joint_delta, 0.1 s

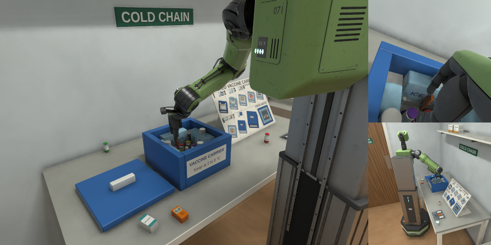R joints -41 52 133 -103 124, 214 -427 145, 4 -11 -99, -3 -99 11, 21, tips 15 22 125, 15 72 126, 6 44 71, -10 41 65. Torso joints 833. Base. Camera 428 387 548, -28 -88 -39, -95 32 -4

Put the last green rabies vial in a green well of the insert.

R559522513476377501t500500500m500500502r500500500 B500500500
